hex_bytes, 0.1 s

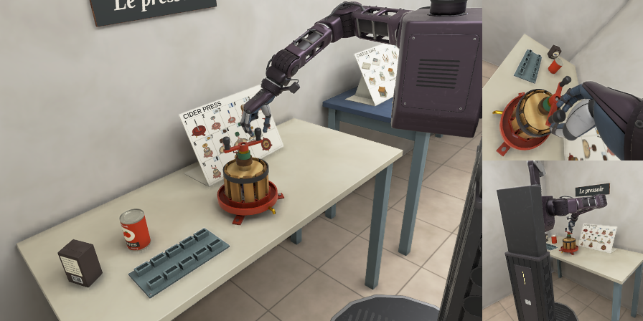R 14 435 1006, 0 100 -1, -96 0 -28, 29, tips 12 18 104, 21 60 105, 5 60 105, -8 34 51, -19 34 46. Base. Camera 670, -4 47 88, 100 8 0

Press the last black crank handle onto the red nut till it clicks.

7FE7F87EB800800800A3080080080080080080080080080080080080080A7E6824800800800
